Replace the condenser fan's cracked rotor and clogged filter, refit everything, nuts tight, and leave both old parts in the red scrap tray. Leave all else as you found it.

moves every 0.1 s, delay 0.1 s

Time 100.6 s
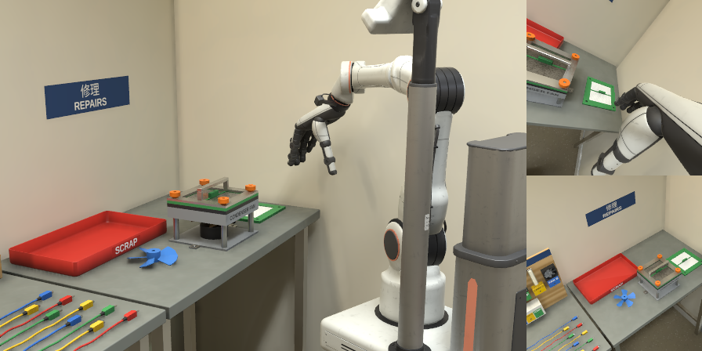C513 R532610737500600499436501577136t521485675i530648677m506649678r482650673l460647646e589544616

hold
B505502500
B516509500
B529516500
R497501501 B538521500
B538520500
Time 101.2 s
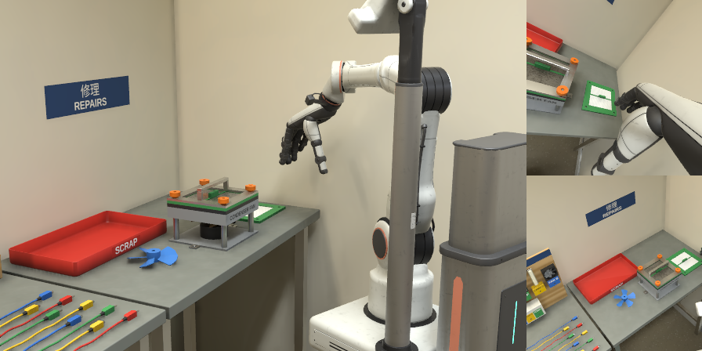C513 R521610741500600500436500577136t521484675i530648677m506649678r482650673l460647646e577544620

B530516500
B515508500
hold
hold
hold
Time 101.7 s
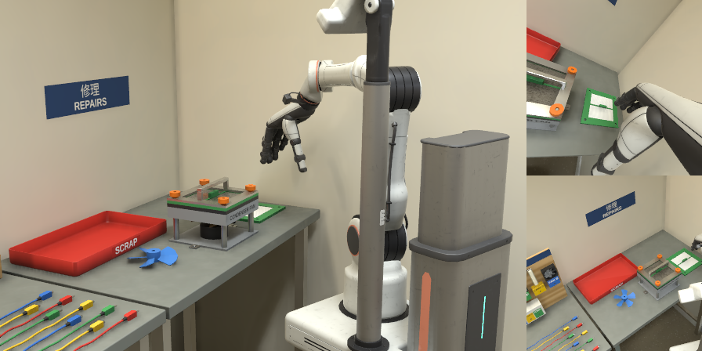C513 R512610744501600499436501577136t521484675i530649677m506649678r482650673l460647646e568544624

hold
hold
hold
hold
R500498500
R500493500e500493500
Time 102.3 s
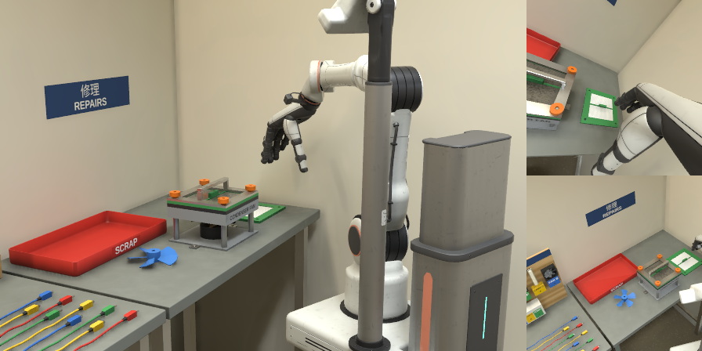C513 R512610745500600499436501577136t521484675i530649677m506649678r482650673l460647646e569544624

R501487500e500486500
R501481500e500481500
R500478499e500480500
R500473499e500479500
R501475500e500479500
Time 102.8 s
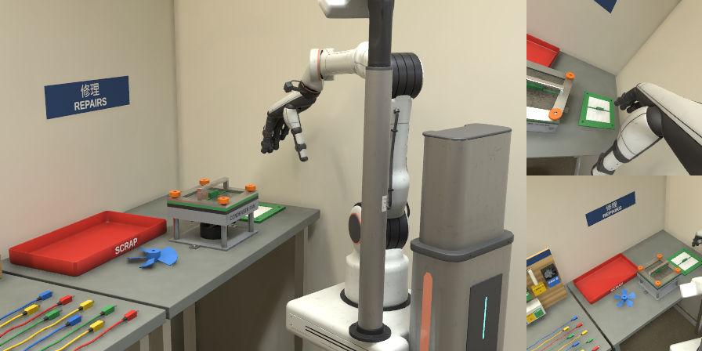C513 R512600744500600499436501577136t521484675i530649677m506649678r482650673l460647646e569535624

R501477500e500479500
R500481500e500480500
R500480500e500480500
R500479500e500479500
R501479500e500479500
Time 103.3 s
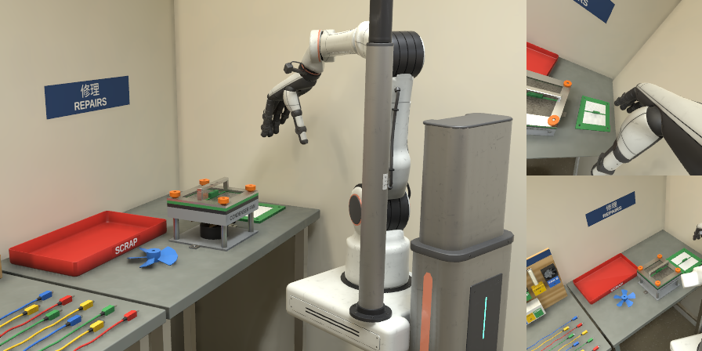C513 R512588745500600499436501577136t521484675i530649677m506649678r482650673l460647646e569524624

R501478500e500479500
R501479500e500480500
R500481500e500480500
R500481499e500480500
R500479499e500479500
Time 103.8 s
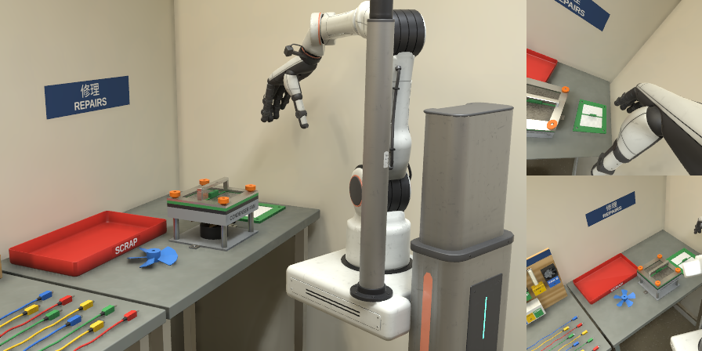C513 R512577745500600499436501577136t521484675i530649677m506649678r482650673l460647646e569512624

R501479500e500479500
R501479500e500479500
R500481500e500480500
R500485500e500480500
R500491500e500485500
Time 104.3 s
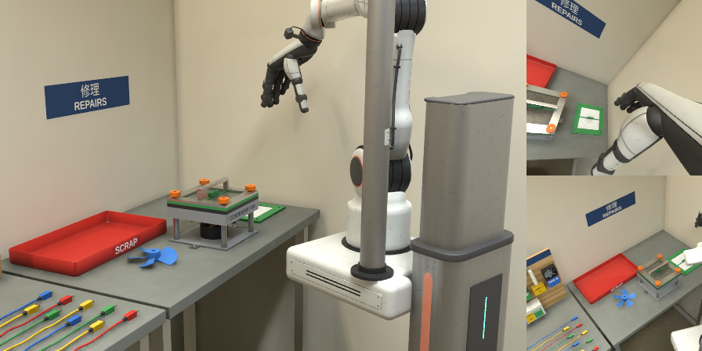C513 R512567745500600500436501577136t521484675i530649677m506649678r482650673l460647646e569503624

hold
hold
hold
hold
hold
hold
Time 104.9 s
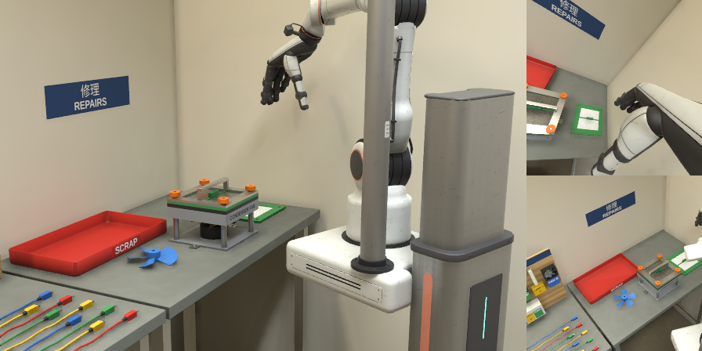C513 R512566745500600499436501577136t521484675i530649677m506649678r482650673l460647646e569500624

Ri498500500m500488500r500497501
Ri496500500m500457491r500465500l501486506
Ri493500499m501425462r501423476l505444506
Ri494500499m503430441r503417439l510413476
Rm506460440r504448424l508428440
Rm504488468l505465438
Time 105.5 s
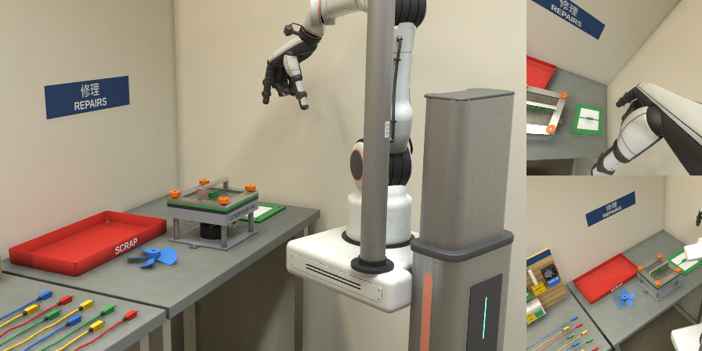C513 R512566745500600499436501577100t521484675i522648676m509564620r485558616l469559624e569500624

Ri499500500m500497490r501499479l501497463
R501499500m499499495l501501491
Rm499500496r500500498l501500497
Rr500500499l501500497
R499502498500501500500t500503501i500490502l500501496
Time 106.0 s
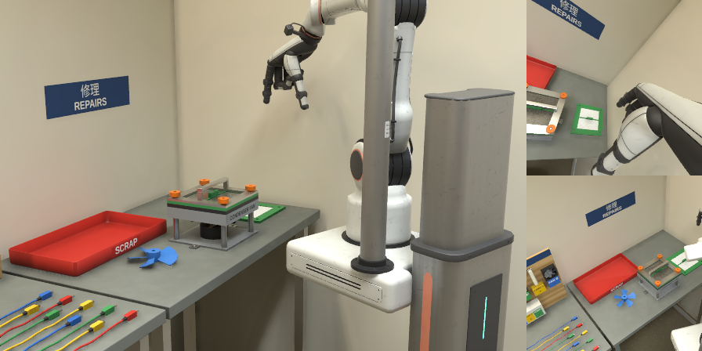C513 R512565745500600500436501577100t521484675i521648676m509562606r486557594l470554588e569500624

R495509494500507500500t500509501i500484502
R491517490500512500500t500511501i500483501
R489523487500515500500t500511500i500487500
R488525487501517500500t500512500i500488500
R487526486500518500500t500513500i500487500
